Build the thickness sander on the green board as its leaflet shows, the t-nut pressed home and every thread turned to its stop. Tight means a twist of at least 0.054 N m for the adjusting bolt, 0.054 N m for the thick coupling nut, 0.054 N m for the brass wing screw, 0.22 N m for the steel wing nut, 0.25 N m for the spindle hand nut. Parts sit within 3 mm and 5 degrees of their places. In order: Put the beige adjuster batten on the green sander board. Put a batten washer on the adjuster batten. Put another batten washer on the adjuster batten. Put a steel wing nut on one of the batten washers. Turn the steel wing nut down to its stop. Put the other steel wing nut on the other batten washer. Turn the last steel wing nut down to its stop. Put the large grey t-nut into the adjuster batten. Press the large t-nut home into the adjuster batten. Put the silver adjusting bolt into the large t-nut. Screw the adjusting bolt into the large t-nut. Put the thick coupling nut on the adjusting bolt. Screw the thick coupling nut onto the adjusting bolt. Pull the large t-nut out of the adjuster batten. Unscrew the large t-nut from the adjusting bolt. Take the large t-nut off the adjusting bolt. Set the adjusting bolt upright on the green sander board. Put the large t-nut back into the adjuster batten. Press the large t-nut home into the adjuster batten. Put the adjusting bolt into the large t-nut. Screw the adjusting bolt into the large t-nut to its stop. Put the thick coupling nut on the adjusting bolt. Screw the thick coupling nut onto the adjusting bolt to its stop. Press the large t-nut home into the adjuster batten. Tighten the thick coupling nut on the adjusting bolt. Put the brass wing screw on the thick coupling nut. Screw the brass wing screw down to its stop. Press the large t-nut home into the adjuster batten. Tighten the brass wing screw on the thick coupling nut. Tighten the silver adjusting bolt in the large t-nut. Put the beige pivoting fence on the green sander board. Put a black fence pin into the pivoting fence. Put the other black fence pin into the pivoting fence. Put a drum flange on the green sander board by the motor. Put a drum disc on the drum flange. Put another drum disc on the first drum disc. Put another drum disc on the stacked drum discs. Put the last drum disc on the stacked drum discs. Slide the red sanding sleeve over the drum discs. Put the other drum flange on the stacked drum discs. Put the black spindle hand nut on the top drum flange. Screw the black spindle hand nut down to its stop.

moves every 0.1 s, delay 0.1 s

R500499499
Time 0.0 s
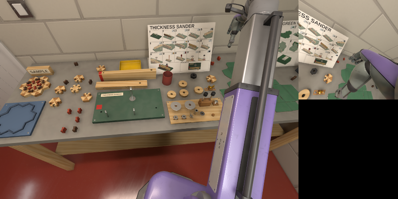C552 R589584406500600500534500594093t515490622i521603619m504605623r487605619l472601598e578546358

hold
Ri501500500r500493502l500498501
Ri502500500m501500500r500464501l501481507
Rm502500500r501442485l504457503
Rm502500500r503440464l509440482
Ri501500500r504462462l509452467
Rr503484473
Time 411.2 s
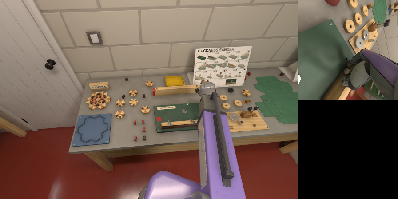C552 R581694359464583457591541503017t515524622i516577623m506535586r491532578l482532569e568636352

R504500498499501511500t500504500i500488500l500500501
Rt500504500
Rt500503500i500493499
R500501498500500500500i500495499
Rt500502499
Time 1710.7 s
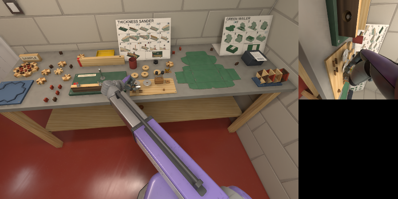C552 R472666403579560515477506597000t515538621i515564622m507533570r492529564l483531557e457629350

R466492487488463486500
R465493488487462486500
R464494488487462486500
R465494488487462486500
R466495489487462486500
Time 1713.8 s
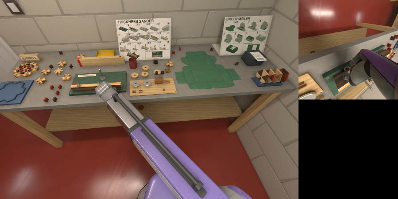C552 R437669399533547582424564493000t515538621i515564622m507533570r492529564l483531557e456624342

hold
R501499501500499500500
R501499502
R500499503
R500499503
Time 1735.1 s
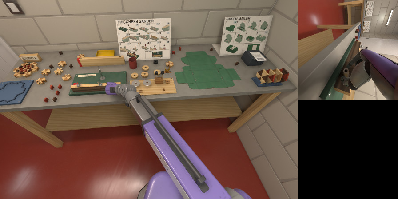C552 R436669401496564577401505491011t515525622i515568622m507534581r492531574l482532567e480632346

R496501499504501452500m499501503r500501502l500501502
R496501500504501449500m499501503r500500502
R497502499504501449500m500501503
R497502499504501454500m500501503l501500502
R497502498503501462500
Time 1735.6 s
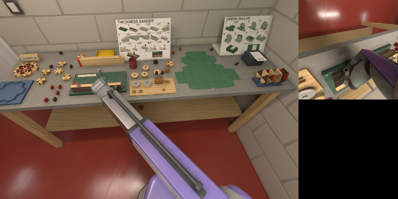C552 R436670402542542580435576494011t515526622i515569622m506536585r491531578l482533569e451623347

R499502498502501476500
Rl500500501
hold
Ri500501501
hold
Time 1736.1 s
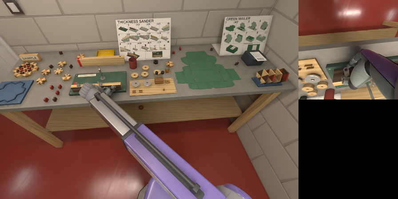C552 R436670401553526581459591497011t515526622i515568622m506536587r491531578l482532570e436628346

hold
Ri500502500
R501500500i500503500
hold
R501500500
Ri499504500
Ri499505500
hold
Rt500504500i500498500
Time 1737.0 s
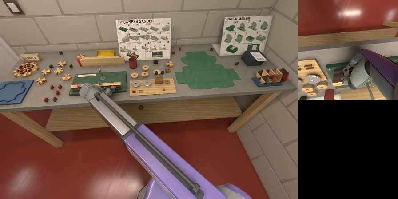C552 R436670401553526581459591497011t515526622i515567623m506536587r491531578l482532570e436628346

R501500500t500505500
Rt500505500
Rt500505500i500497500
Rt500502499m500500499
Rt501506498i501493499m500499496r500499496l501500498
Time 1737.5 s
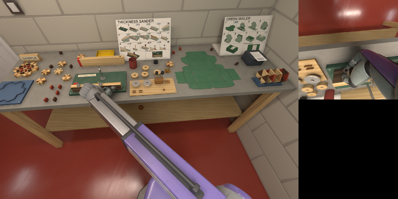C552 R436670401553526581459591497003t515532622i515564622m506536587r491531578l482532570e436628346

R501498500499500511500m500498496l501499496
R503496500497500529500t501506499i501494499m500498496r500499496
R505495500496499544500t500507498m500498496r500499496l501499496
R506495500496499551500m500498496r500499496l501500496
R506496500496499551500t501507498m501499496r500499496l501500497
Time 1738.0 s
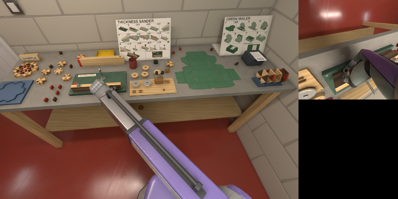C552 R436670401537549579426567494000t515532622i516561622m506534581r491530574l483531565e449624347

R507497500496500550500t501506499i500497500m501499497r500499496l501500498
R507498500496500547500i500498500m500500498r500500497l501500500
R507499500497500542500t502505499i500499500
R506499501498500537500t502504499i500499500m500501501r500501500l500500503
R505500501498500536500t502503499i499500500m500501503r500501501l500500504
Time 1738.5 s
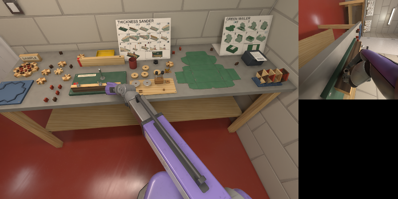C552 R436669401490565576401493492000t514532622i516561622m507533577r492529570l483531562e480631346

R505501501497499536500m500501504r500501502
R505501501497499537500r500500502l500501503
R504501501498500537500t502506498i500497499
R503502501498501536500t502507498i501495499m500500499r500500498l501500500
R503502501499501528500t502508498m500499497r500499496l501500498
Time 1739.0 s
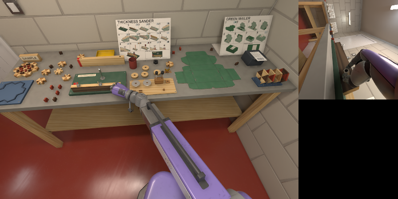C552 R437669401453550572423437494000t515532622i516561622m507534581r492530574l482531566e493650347

R502500500500500515500m500499496l501500497
R501499500t501507498m500499496r500499496
Rl501500499
Rr500500497l501500499
Rt500505499i500497500r500500498
Rt500501500i500499500r499500500l500500501
Rt500499500i500501500m500500501r500500501l500500501
hold
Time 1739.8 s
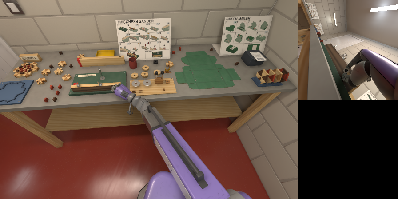C552 R437670402444541572436423494000t515532622i516562622m507533576r492529570l483531562e494660348

R500499499500500496500t500499500i500501500
R498498499501500481500t500499500i500501500
R497497498503500466500t500496499i499503500
R498496499504500460500t500494500i499506501m500501503r500501503l500500502
R499496499503500462500m500502506l499501504
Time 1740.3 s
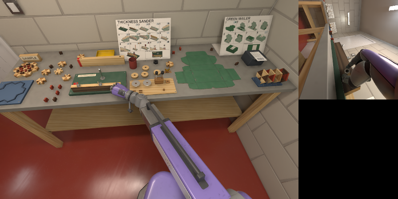C552 R436670401459554573416446493004t515529622i516565623m507533577r492529571l483531562e493651347

R498496499503500464500m500502507r499502504l499501504
R498497499503500464500t500499500r499501505l500501506
R497498499503500464500i500501500m500502504
R498499499503501462500l500501504
R497501499504501456500
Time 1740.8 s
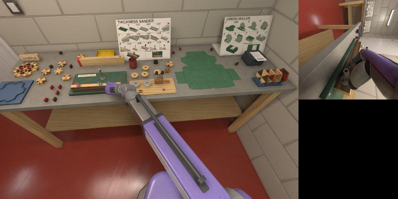C552 R436670402497564576401506491012t515525622i515569623m507536586r491531578l482532569e480631347

R496501499504501452500
R496501500505501448500
R497502499504501449500
R497502499504501454500
R498503498503501463500
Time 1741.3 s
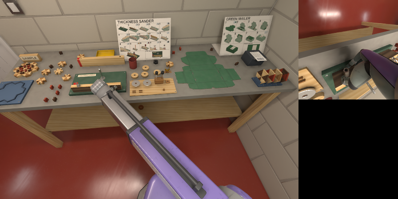C552 R436670402543541580437577495012t515525622i515569623m507536587r491531578l482532570e450624346

R499502498502501478500
hold
Ri500502500
Ri500502500
Ri500501500
Rt500504500i501496500
Rt500505500i501495499
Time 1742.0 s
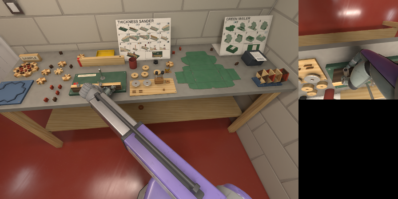C552 R435670401553526581459591497011t515525622i515567623m507536587r491531578l482532570e436628346

R501500500t500505500i500496500
Rt500505500
Rt500504500i500501500
Ri500498500
R502498499499500512500t500504499i500497500m500499499r500500499l501500500
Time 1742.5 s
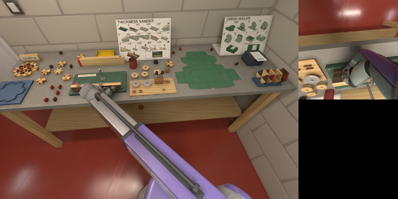C552 R435670402553526581459591497003t515532622i516563622m507536587r491531578l482532570e436628346

R503496500497500531500t500505498i500496499m500498496r500499496l501499497
R506495500496500546500t500506498i500496499l501499496
R507495500495499551500t501507498i501495499m500498496r500499496l501499496
R507496500496499551500t502507498m500498496r500499496l501499496
R506497501496499549500t503508498m500499496r500499496l501500497
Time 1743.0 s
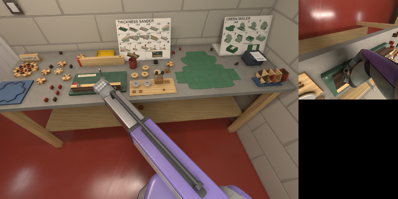C552 R436670401531553579419558493001t514532622i516561622m507534583r491530575l482531566e457623346

R506498501496500546500m500499496r500499496l501500497
R506499501497500541500m500500497r500499496
R506500500497500537500m500500497r500500497
R505500500497500537500
R505501500497500537500
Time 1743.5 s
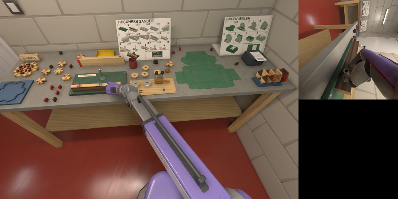C552 R436670401485565575401487492000t514532622i516561622m507533577r492529570l483531562e483634347

R505501500498500537500r500500497l501500500
R504502501498500537500
R504502501498500536500
R503501501499501527500
R502500501500501514500
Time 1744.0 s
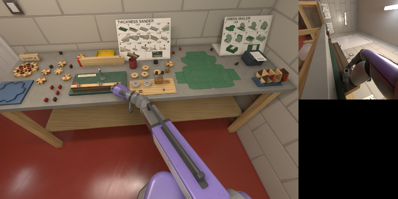C552 R437670401449547572428431494000t514533622i516561622m507533576r492529569l483531561e494655348

hold
hold
Rt502506498
Rt501503499i500498499r500500499
Rt500499500i500501500r500499500l500499500
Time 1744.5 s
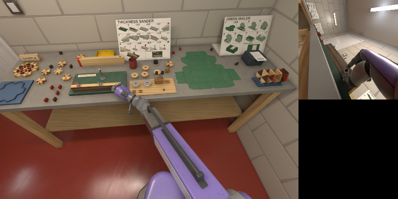C552 R437670402444541572436423495000t516533622i516561622m507533576r492529569l483531561e494660348

R500499499500500497500r499500500l499500500
R499498499501500483500t500499500r500500499l500501500
R497497498503499467500t500499500i500501500r500501500l501501500
R498496498504500460500t500498500i500502501l501500500
R499496499503500462500t500494500i499506501m500500502r500500502l500500502
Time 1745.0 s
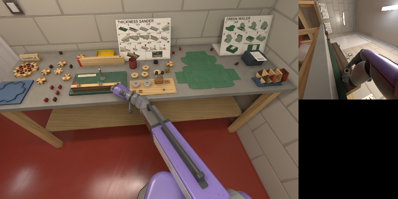C552 R436670401454551573421439493002t515531622i516563622m507533576r492529569l483531560e493652348

R498496499503500464500m500501503r500501503l500500504
R498497500503500464500m500502508r500500505l500500505
R497498499503501464500t500499500m499502508r500500504l500500503
R498499499503501462500i500501500m499502506r499501503l500501502
R497500499504501457500m500501503r499502504l500501505
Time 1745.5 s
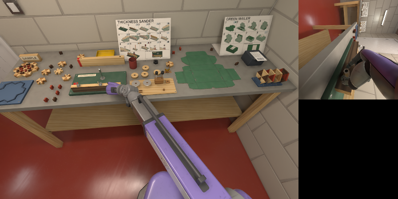C552 R436670401492564576400498491011t515526622i515569623m507535583r492529574l482531565e480632347

R496501499504501452500m500501502l500501505
R496501499504501449500
R497502499504501449500l500501502
R497502499504501454500
R497503499503501461500
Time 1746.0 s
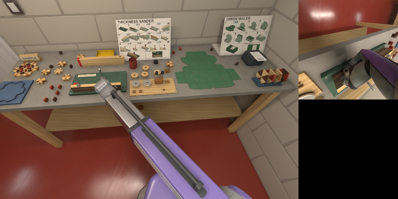C552 R436670402539546580429570494012t515526622i515569623m506536587r491532578l482532570e451624346

R499502498502501476500
hold
hold
Ri500502500
Ri499503500
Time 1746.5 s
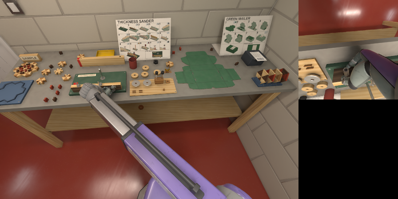C552 R435670401553526581459591497011t515526622i515568623m506536587r491532579l482532570e436628346

Rt500504500i500496500
Rt500506500i501495500
R501500500
Rt499505500i500497500
Rt500504499i500495499m500500499r500499498l501500500
Rt500506498i500493499m500498496r500499496l501499497
